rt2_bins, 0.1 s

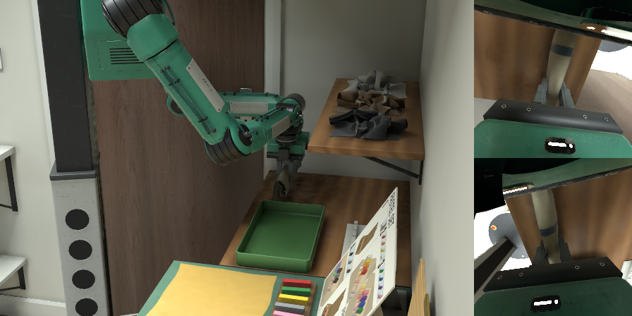R 501 56 866, -1 0 -100, 93 -37 -1, 22. L 540 157 862, -1 0 -100, -93 36 1, 22. Base. Camera 113 -1744 1629, 12 93 -35, 99 -13 -1

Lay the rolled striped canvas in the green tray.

0 128 126 130 128 128 128 221 128 126 130 128 128 128 220 128 128 128
